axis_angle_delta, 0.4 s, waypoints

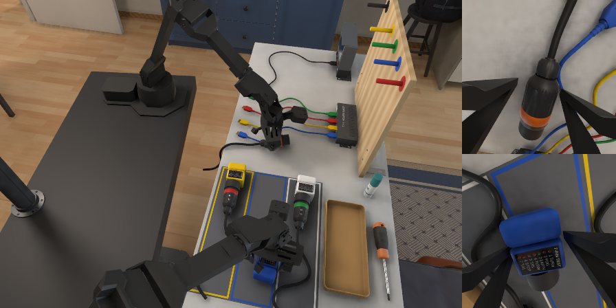R 464 -108 28, 0 0 -100, -98 22 0, 66. L 480 311 21, 15 8 -99, -11 99 6, 58. Camera 399 -417 847, -5 63 -78, 100 8 0

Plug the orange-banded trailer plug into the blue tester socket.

right position: 0.0 0.0 -0.1; rotation: -0.66 0.43 -0.61 0.3; gripper: 4.2
left position: 0.0 0.0 0.0; gripper: 2.8
